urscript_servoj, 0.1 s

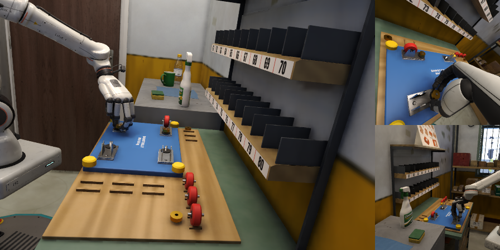R joints -52 -10 126 -62 74 77, 410 244 57, 0 0 -100, 89 -45 0, 36, tips 21 38 177, 34 94 177, 9 95 178, -14 58 90, -31 56 80. Torso joints 338. Base. Camera 888 -692 423, -20 93 -31, 96 24 12
servoj([-0.9077, -0.1812, 2.2045, -1.0846, 1.2975, 1.3415])
rq_move(188)
set_thumb([0.021, 0.038, 0.177])
set_index([0.034, 0.094, 0.177])
set_middle([0.009, 0.095, 0.178])
set_ring([-0.014, 0.058, 0.090])
set_little([-0.031, 0.056, 0.080])
set_torso([0.338])
set_base([0.000, 0.000, 0.0000])

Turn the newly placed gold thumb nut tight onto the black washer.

servoj([-0.9081, -0.1805, 2.2051, -1.0858, 1.2969, 1.3432])
rq_move(189)
set_index([0.035, 0.095, 0.177])
set_ring([-0.014, 0.058, 0.093])
set_little([-0.030, 0.056, 0.082])
set_base([0.000, 0.000, -0.0006])
